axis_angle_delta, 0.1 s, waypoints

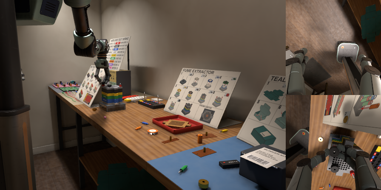R 581 -166 178, 0 0 -100, 81 -59 0, 17, tips 0 -17 145, 12 17 146, -12 17 146. L 367 309 221, 0 0 -100, 0 -100 0, 126, tips 0 75 145, 12 -74 147, -12 -74 147. Base. Camera -797 -615 350, 97 13 -18, 14 -99 0

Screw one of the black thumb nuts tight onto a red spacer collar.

right position: 0.1 0.0 0.0; rotation: 0.00 0.00 -1.00 54.3; gripper: 0.3; thumb: 0.0 0.8 -0.3; index: 0.0 -0.6 -0.2; middle: 0.0 -0.6 -0.2
left position: 0.0 0.0 0.0; rotation: 0.69 -0.72 -0.02 0.1
base: 0.0 0.0 0.0
